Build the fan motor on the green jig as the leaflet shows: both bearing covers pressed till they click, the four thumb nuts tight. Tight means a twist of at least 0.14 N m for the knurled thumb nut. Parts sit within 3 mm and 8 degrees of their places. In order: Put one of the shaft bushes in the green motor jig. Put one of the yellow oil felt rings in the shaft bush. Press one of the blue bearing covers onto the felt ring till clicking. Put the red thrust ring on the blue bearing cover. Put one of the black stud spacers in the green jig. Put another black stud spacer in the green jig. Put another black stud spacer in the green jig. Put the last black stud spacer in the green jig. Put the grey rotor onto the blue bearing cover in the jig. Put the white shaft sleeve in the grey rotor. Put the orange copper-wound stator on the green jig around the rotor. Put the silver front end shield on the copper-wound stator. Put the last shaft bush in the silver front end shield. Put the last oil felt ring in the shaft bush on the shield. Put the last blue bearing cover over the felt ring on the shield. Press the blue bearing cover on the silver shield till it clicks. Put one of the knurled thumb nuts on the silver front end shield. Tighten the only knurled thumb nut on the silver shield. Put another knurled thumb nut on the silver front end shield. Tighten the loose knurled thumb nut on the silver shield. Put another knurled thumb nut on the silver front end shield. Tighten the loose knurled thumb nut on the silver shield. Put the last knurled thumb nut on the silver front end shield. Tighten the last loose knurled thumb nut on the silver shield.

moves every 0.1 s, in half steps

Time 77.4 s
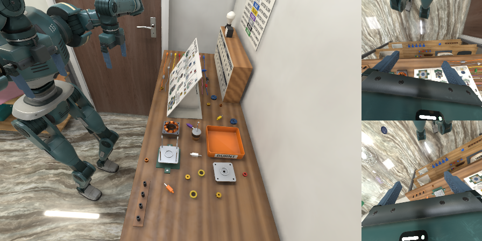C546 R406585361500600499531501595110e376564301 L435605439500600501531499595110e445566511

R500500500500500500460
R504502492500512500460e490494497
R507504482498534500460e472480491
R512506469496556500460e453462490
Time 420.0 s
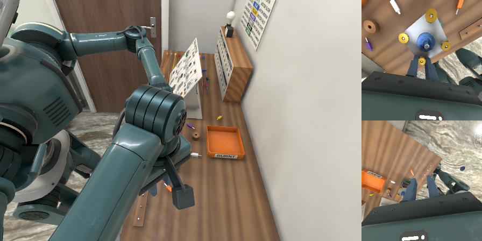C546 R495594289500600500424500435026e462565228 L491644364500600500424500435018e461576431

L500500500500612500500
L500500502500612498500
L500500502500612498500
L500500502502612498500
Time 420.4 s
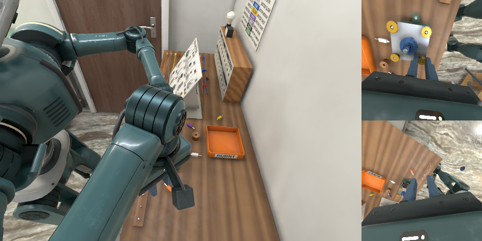C546 R495594289500600500424500435026e462565228 L491644364500600500403500523018e460576431

L500500502502610498500
L500500502500610498500
L500500502500612500500
L500500502500612498500
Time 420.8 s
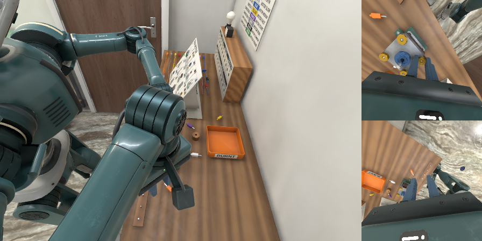C546 R495594289500600500424500435026e462565228 L491644364500600500450500587018e460576431

L500500502500612498500
L500500502500612498500
L500500502502612500500
L500500502502612498500
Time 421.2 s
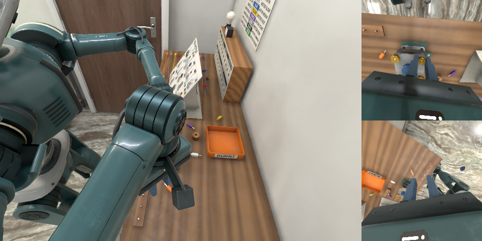C546 R495594289500600500424500435026e462565228 L491644364500600500530500595018e460577432

L500500502500612498500
L500500502500604498500
L500500502502566500500e502482494
L500500500502524500500
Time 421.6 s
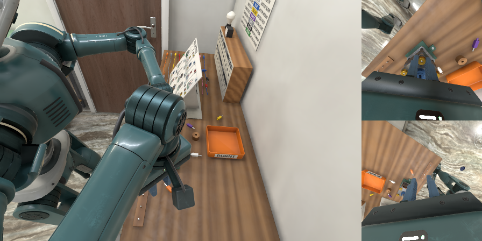C546 R495594289500600500424500435026e462565228 L491644364500600499584500555018e460576431

hold
hold
L500500500500488500514
L500500500500472500507
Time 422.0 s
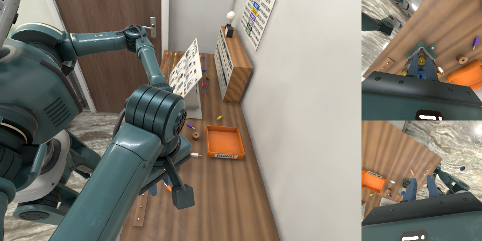C546 R495594289500600500424500435026e462565228 L491644364500600500583500556018e460575431

L500500500500438500500
L500500500500406500500
L500500500500392500500
L500500500500390502500
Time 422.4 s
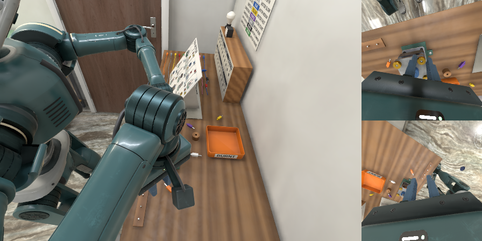C546 R495594289500600500424500435026e462565228 L491644364500600500537500593025e460575431

L500500500498388502500
L500502500498388500500
L500500500500388500500e500494498
Re500498500 L500500498500388502500
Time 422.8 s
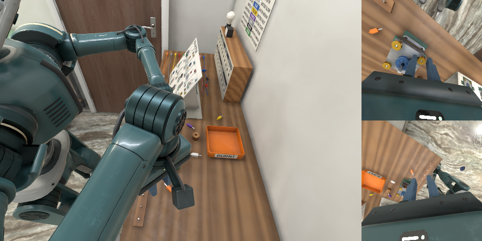C546 R495594289500600500424500435026e462566228 L491645364500600500466500594025e460575431

L500498498500388502500e502496498
Re498494498 L500500500500388500500
L500504500500388500500e500506502
Re502506500 L502500500498390500500
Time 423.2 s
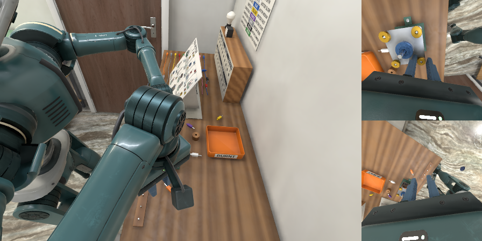C546 R495594289500600500424500435026e462565227 L491645364500600500404500529025e461575431

L502496500498390500500
L498502500500388502500
L500498500500388502500
L500500500500388502500
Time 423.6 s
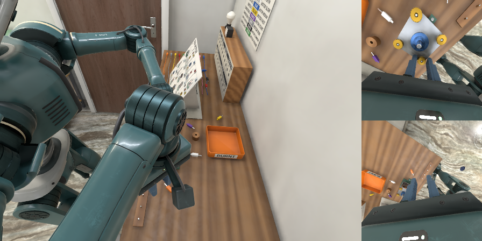C546 R495594289500600500424500435026e462565227 L491644364500600500413500450025e461575431

L500500502500388500500
L500500500500388500500e500486498
L500500500500390500500
L500500500500390502500
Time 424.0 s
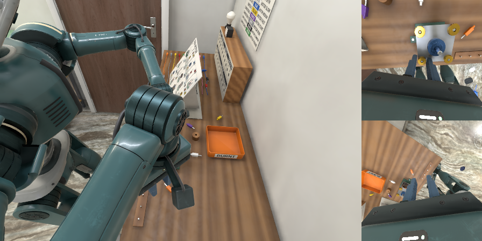C546 R495594289500600500424500435026e462566228 L491645364500600500478500402025e461574431

L500500502500388502500
L500500502500388500500
L500500500500388500500
L500500500500388500500
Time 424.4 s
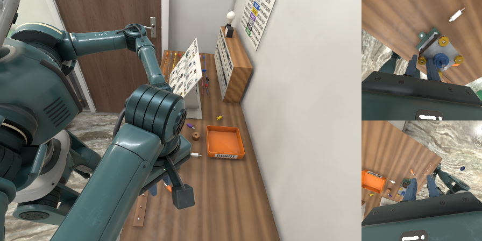C546 R495594289500600500424500435026e462566228 L491644364500600500557500418025e461574431

L500500500500388502500
L500500500498390502500
L500500500498390500500
L500500500500396500500e500492498
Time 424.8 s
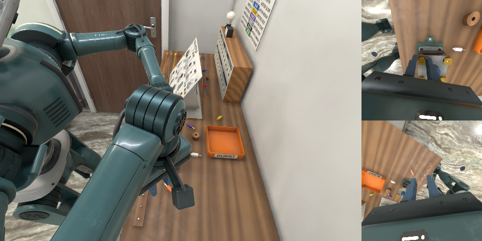C546 R495594289500600500424500435026e462566228 L491644364500600500599500485025e460574431

Re498496498 L500500500500434502500
L500500500500474502500
L500500500500496500500
hold
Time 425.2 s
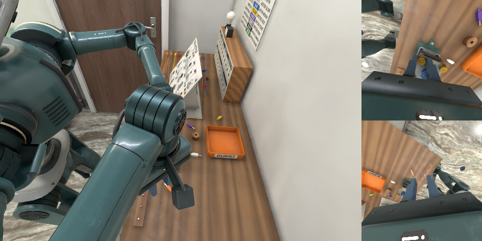C546 R495594289500600500424500435026e462565228 L491645364500600500599500515025e461573431

L500500500500504500483
L500500500500512500500
L500500500500528500500
L500500500500562500500
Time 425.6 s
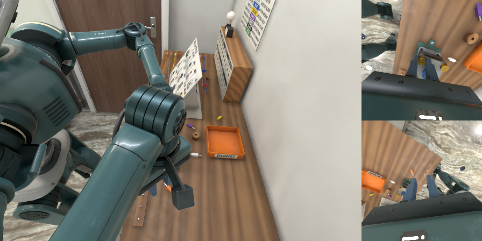C546 R495594289500600500424500435026e462566228 L491645364500600500600500505019e461573431

L500500500500592498500
L500500500500608498500
L500500500500612498500
L500500500500612498500
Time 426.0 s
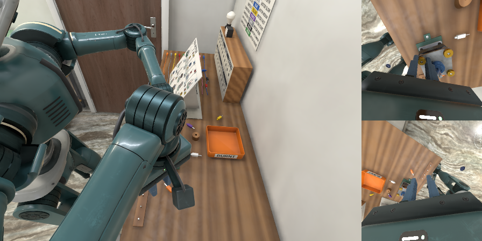C546 R495594289500600500424500435026e462566228 L491645364500600500577500436019e461574431

L500500500500612498500
L500500500500612498500
L500500500500610498500
L500500500500610498500
